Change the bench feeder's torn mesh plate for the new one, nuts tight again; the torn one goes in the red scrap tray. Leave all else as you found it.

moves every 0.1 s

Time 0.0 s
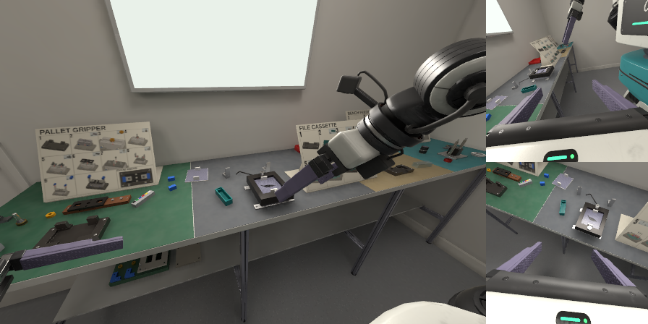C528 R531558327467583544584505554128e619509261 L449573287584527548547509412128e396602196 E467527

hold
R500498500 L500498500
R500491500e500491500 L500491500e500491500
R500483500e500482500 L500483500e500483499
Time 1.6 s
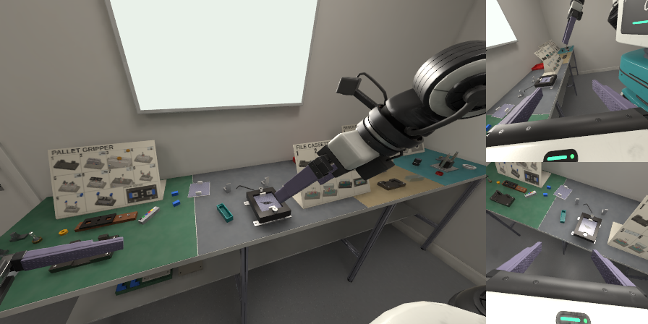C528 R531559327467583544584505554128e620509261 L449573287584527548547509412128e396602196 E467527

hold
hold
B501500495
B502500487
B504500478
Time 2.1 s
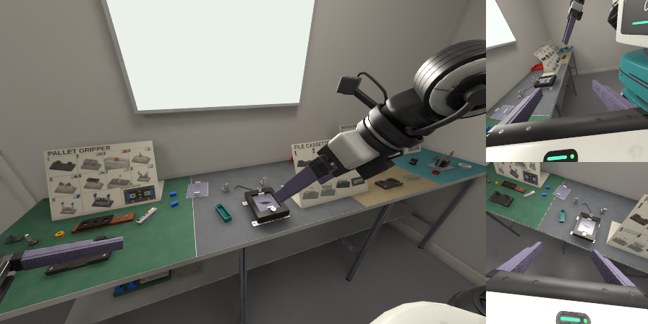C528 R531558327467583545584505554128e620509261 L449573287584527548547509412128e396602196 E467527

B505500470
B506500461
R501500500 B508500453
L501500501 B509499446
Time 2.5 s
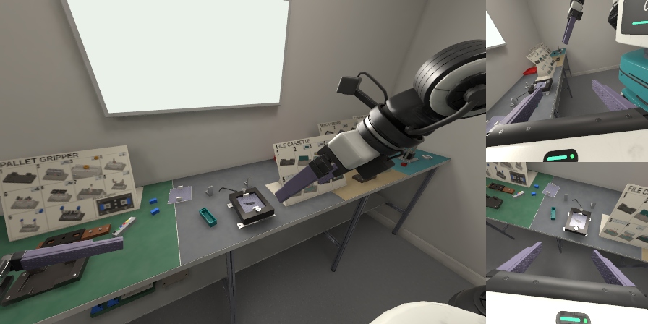C528 R532558327467583545584505554128e620509261 L449573287584527548547509412128e396602196 E467527

B510499440
B511499435
B512499430
B512499426
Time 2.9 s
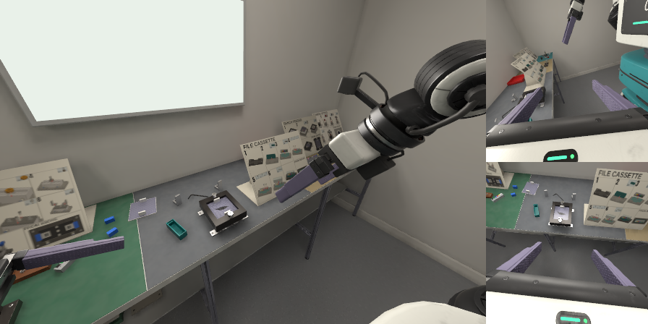C528 R532558327466583545584505554128e620509261 L449573287584527547547509412128e396602197 E467527

R501500500 B512499422
B513499421
B513499420
L500500500 B513499420
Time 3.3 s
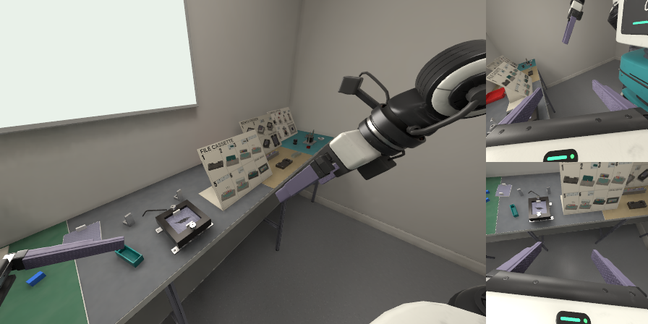C528 R532558327466583545584505554128e620509260 L449573287584527547547509412128e396602196 E467527

B513499421
B513500424
L500500500500500500500 B512500427
B511499431
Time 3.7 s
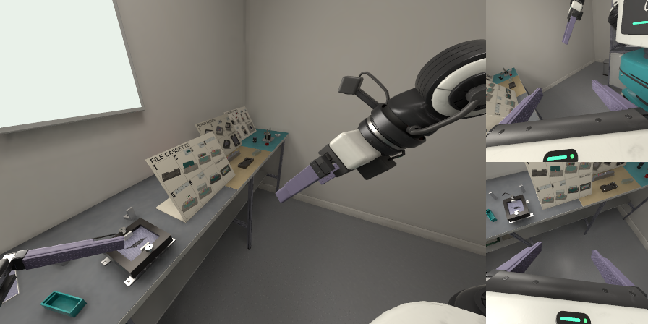C528 R532558327466583544584505554128e620509260 L450573287584527547547509412128e396602196 E467527

B510499436
B510499442
B509500449
R499500500 B507500456
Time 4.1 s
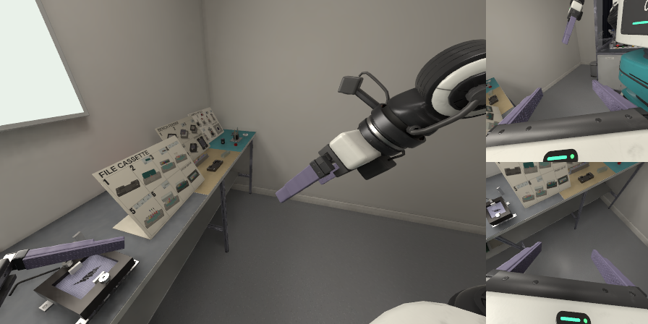C528 R532558327466583544584505554128e620509260 L450573287584527547546509412128e396602197 E467527

L499499499 B506500464
B504500472
B503500481
R499500500 B502500490
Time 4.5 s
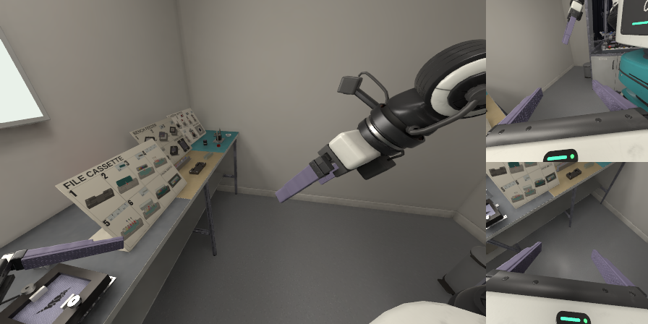C528 R532558327466583544584505554128e620509260 L449573287584527547547509412128e396602196 E467527

hold
L499500500
hold
hold
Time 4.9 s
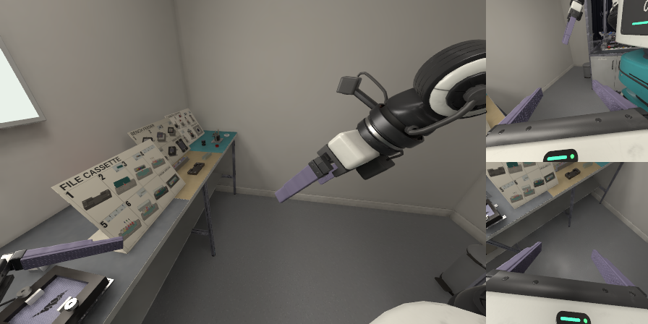C528 R532558327467583545584505554128e620509261 L449573287584527547547509412128e396602196 E467527

hold
E502500
E516504
E542511
E575519
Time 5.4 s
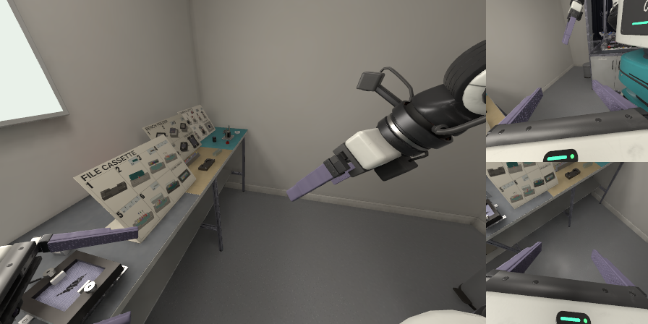C529 R542558323471583548589505545128e622508248 L455572291588527539537509408128e393601207 E473529

E606527
E630533
E644537
E646538
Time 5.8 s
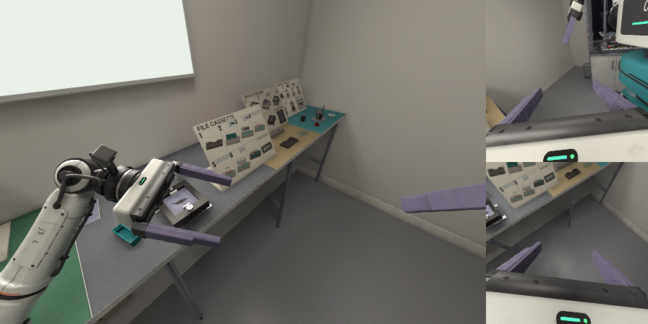C537 R586555286501583556599505490128e614505179 L496569305595527486482509402128e398598266 E505537

E637535
E616530
E586522
E551513
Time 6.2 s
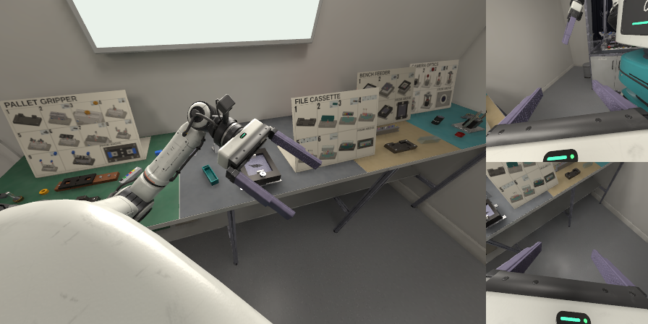C545 R602552239527583549583505445128e577502132 L532566298577527443439509422128e428595310 E533544

hold
hold
hold
hold
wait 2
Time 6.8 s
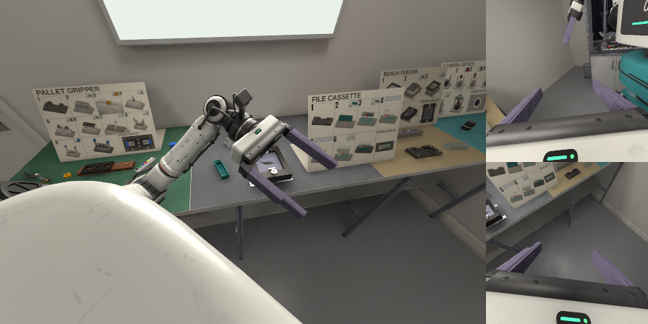C545 R602552234530583547580505440128e572502128 L535566296574527439435509425128e432595313 E536545

L499505509506501500460
L497511520513503501460
L495517533521506502460
L493522544527509503460
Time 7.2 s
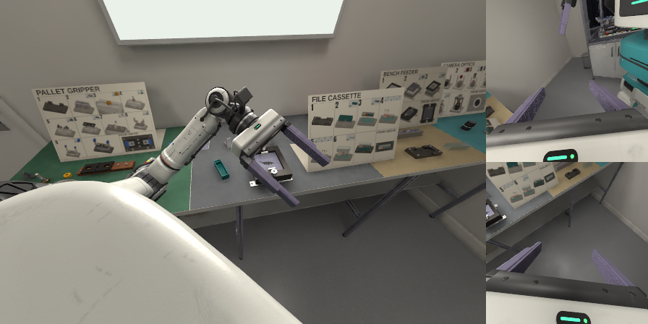C545 R602552234530583547580505440128e572502128 L534571304571539441431522431102e433591318 E536545

L492525550529511504460
L492526551529512505460
L492525551528514506473
L491524550527515506500e508467520
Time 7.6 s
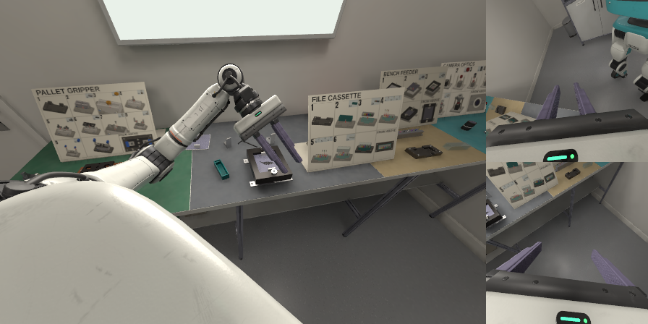C545 R602552234530583547580505440128e572502128 L530582327557567452418541460036e439579328 E536545

L491524551526516507500e504462520
L490524552526518508500e509465517
L490524552525519509500e513469513
L491523552523520510500e519472510
